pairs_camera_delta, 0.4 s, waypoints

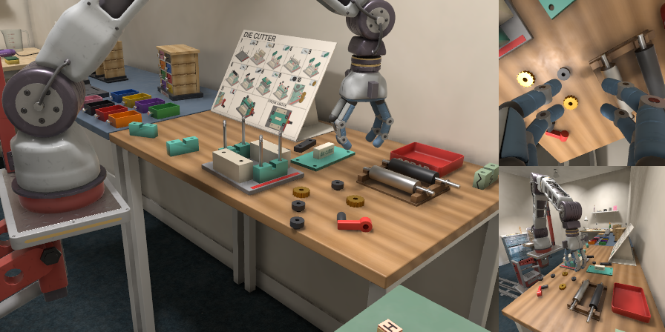R 237 -58 1037, 0 92 38, 98 -8 18, 49, tips 19 -32 147, 18 32 146, -18 32 146, -18 -32 147. Base. Camera 1279, 0 -92 -38

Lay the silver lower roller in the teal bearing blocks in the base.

position x=+81 y=+26 z=-3 rotation rx=-0.3 ry=-25.5 rz=-10.7 grip=+1 thumb thumb_x=+0 thumb_y=+0 thumb_z=+0 index index_x=+0 index_y=+0 index_z=+0 middle middle_x=+0 middle_y=+0 middle_z=+0 ring ring_x=+0 ring_y=-1 ring_z=+0 | base forward=+0 left=+0 turn_left=+0.0
